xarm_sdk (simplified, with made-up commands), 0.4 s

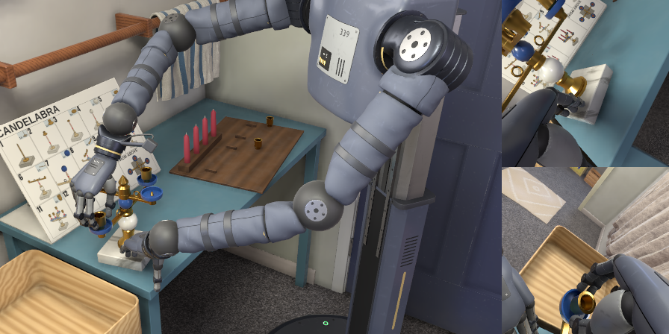R 621 -105 180, -1 -1 -100, 83 56 -1, 33, tips 15 23 124, 24 71 126, 7 71 126, -10 41 65, -22 39 59. L 533 -67 37, 11 -15 -98, -10 98 -16, 96, tips 15 12 123, 21 -106 124, 4 -107 125, -13 -107 122, -28 -104 102. Base. Camera 735 935 882, -36 -79 -49, -91 40 3
right.set_servo_cartesian([620.6, -104.5, 180.3, -179.3, 0.1, 124.0])
right.set_gripper_position(288)
right.move_thumb(15.0, 23.1, 124.2)
right.move_index(24.1, 70.6, 125.7)
right.move_middle(6.5, 70.7, 125.8)
right.move_ring(-10.0, 40.8, 65.2)
right.move_little(-21.7, 39.4, 59.2)
left.set_servo_cartesian([533.1, -66.7, 36.7, -170.9, 5.4, -173.5])
left.set_gripper_position(850)
left.move_thumb(15.0, 12.1, 123.0)
left.move_index(20.9, -106.1, 124.0)
left.move_middle(3.7, -106.7, 124.9)
left.move_ring(-12.6, -106.9, 121.5)
left.move_little(-28.2, -104.4, 102.2)
base.move(0.0, 0.0, 0.0)

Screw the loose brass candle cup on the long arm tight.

right.set_servo_cartesian([623.3, -105.0, 181.9, -179.7, 0.0, 148.7])
right.move_thumb(14.9, 22.9, 124.3)
right.move_index(24.0, 71.0, 125.7)
right.move_middle(6.0, 70.7, 125.7)
right.move_ring(-10.1, 40.3, 65.5)
right.move_little(-21.4, 39.4, 59.0)
left.set_servo_cartesian([533.1, -66.8, 36.8, -170.9, 5.4, -173.5])
left.set_gripper_position(849)
left.move_thumb(15.0, 12.0, 123.1)
left.move_index(20.8, -105.1, 123.9)
left.move_middle(3.9, -106.1, 125.7)
base.move(0.0, -0.1, 0.0)
